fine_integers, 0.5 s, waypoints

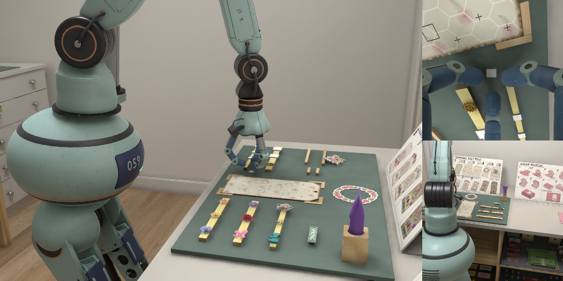R 361 100 30, 1 0 -100, -71 70 -1, 23, tips 0 -19 132, 17 10 132, -17 10 133. Base. Camera 588 -985 446, -28 91 -30, 96 28 -2
36124,9993,2961,-12127,28933,-57,2268,0,-1935,13231,1654,967,13232,-1687,983,13254,0,0,0

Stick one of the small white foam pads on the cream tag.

36304,10037,1111,-12106,28944,-53,2251,0,-1911,13326,1651,952,13259,-1646,956,13280,-10,16,0
